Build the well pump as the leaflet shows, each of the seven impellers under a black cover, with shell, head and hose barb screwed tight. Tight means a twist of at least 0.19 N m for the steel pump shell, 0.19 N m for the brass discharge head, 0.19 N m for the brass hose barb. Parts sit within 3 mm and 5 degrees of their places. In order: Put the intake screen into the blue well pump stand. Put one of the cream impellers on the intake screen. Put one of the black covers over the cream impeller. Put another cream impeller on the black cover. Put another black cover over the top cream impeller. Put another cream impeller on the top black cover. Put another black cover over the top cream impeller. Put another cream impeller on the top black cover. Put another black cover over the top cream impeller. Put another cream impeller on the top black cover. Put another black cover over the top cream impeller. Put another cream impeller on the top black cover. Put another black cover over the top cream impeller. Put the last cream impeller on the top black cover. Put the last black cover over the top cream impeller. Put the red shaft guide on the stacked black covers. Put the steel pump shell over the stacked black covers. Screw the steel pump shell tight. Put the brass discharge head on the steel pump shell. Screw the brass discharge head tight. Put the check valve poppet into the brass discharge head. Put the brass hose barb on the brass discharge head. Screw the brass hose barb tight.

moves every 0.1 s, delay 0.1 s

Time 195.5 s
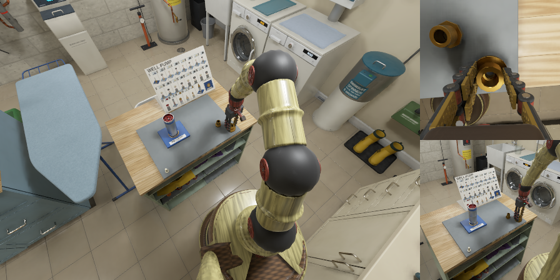C560 R534721402500600500585500552040e539570336

hold
hold
hold
hold
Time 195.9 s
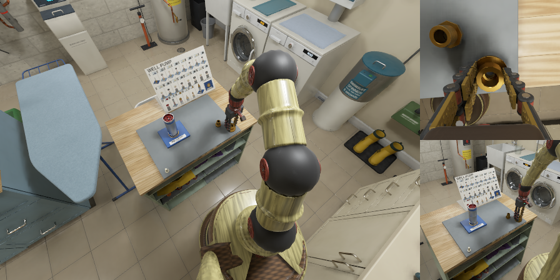C560 R534721402500600500585500552040e539570336

R501494499
R500487499
R493473499501498500500
R485461498501496500500
R474455496500496500500
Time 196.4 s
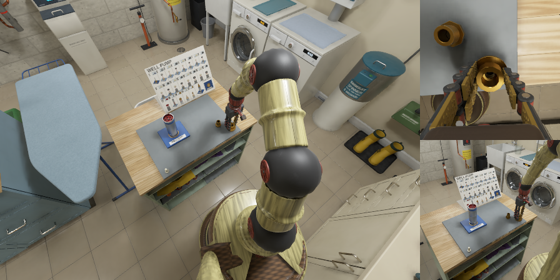C560 R533717401500600500585500553040e538567333

R465457495499496500500
R458461495500496500500
R455465495500496501500
R453467494500496501500
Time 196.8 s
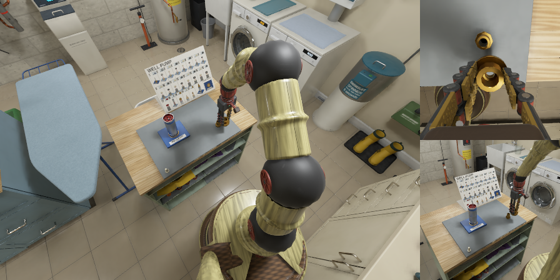C560 R520701400501600500581499558040e532558325

R453469493499496501500
R452471493500496500500
R452472494500495501500
R451474494500495501500
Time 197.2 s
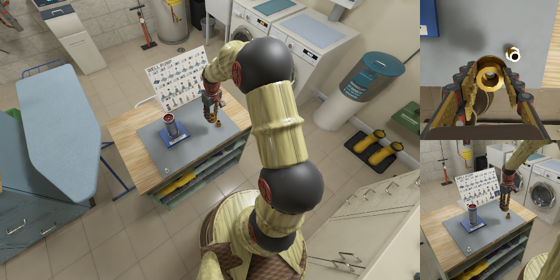C560 R501689398501600500578499563040e525553319

R451475494500496501500
R450476493500496501500
R450477493500496501500
R450479493500496501500
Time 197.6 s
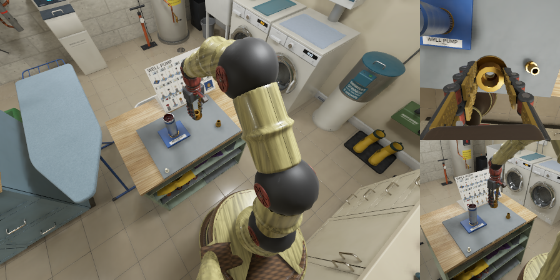C560 R483681396500600500574499567040e517551316

R449481493500496501500
R448484493500496501500
R449488493500496500500
R459496494500496500500
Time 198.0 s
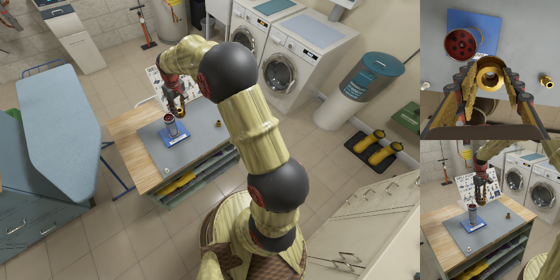C560 R459673394500600500570500572040e508553315

R471503495500496501500
R487505497
R498502499
R503499499
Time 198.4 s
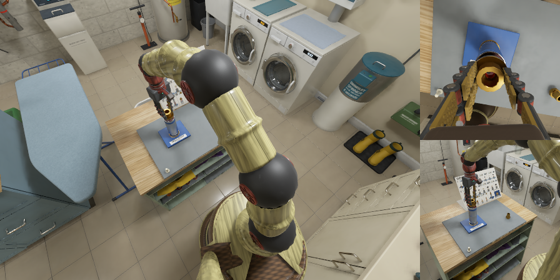C560 R446674392501600500566500575040e502556316

hold
hold
hold
R500501500
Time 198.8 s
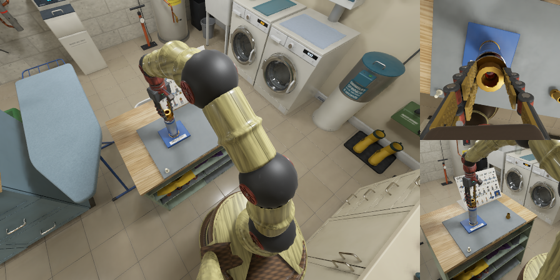C560 R445674392500600500566500575040e501557316

R501503500
R501504499
R501501499
R502500499
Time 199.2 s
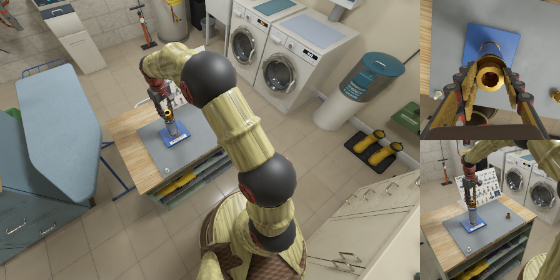C560 R445676392500600500566500575040e501558317

R502499499
hold
hold
R501497499
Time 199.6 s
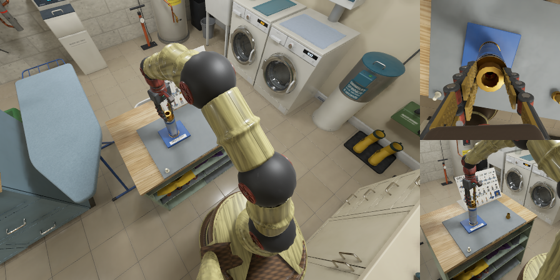C560 R445677392500600500566500575040e501558317

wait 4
R502495499
hold
hold
R502495498500521500500
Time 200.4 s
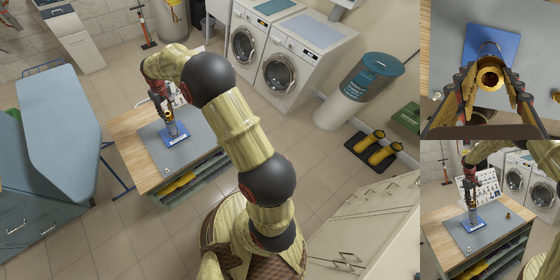C560 R445678392500600500566500575040e501558317

R502495498500543501500
R501497499500553501500
R501498500500553501500
R501497500500553500500
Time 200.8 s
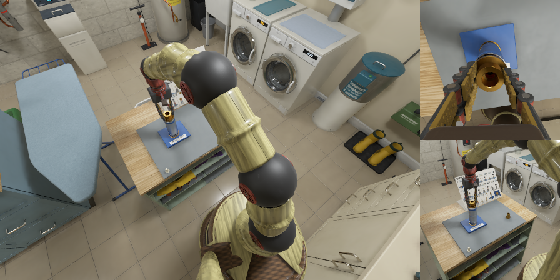C560 R445677392500600500594500535040e501558317

R501497498499554500500
R501496498500554501500
R501497498500554501500
R501497498500554501500
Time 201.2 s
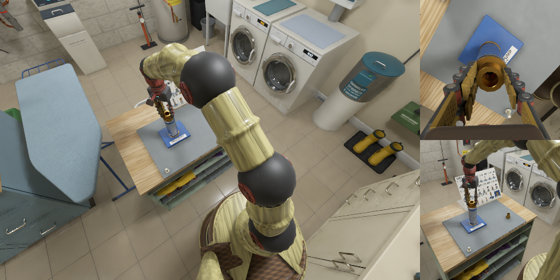C560 R445677392501600500595499469040e501558317

R500497499500554501500
R500497499500553501500
R500496499500553501500
R500496499500554501500
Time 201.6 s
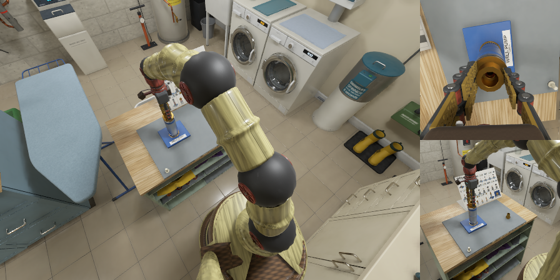C560 R445677392501600500537500407040e500558317

R500496499501554501500
R500496499501554501500
R500498500501551501514
R500498500500532501500
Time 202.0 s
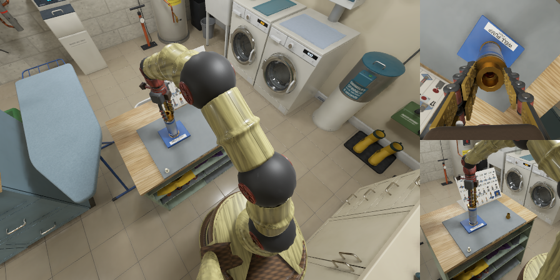C560 R446677392501600500461500408040e500558317

R500497500500512501500
hold
hold
hold
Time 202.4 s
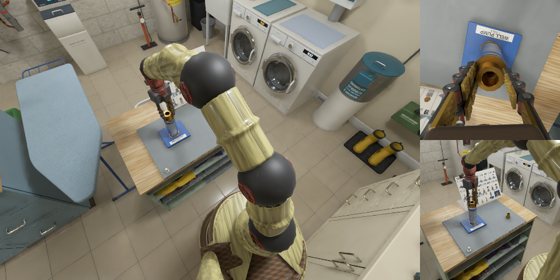C560 R445677392500600500436500423042e500558317

hold
hold
hold
hold
hold
